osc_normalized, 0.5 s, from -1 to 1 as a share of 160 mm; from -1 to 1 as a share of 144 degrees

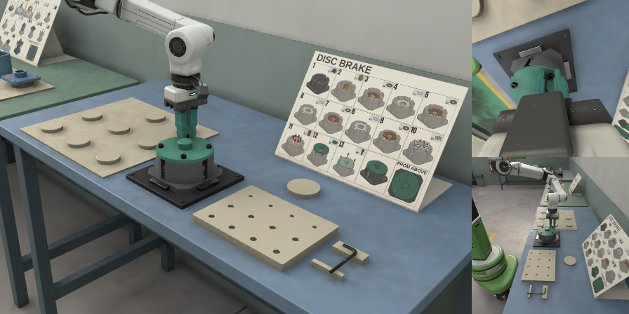R 690 -112 96, -1 0 -100, 99 -10 -1, 18. Base. Camera -156 -1061 641, 66 61 -43, 69 -73 3

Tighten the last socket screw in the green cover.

[0.004, 0.000, 0.000, 0.000, 0.000, 0.002, 1.00, 0.000, 0.000, 0.000]
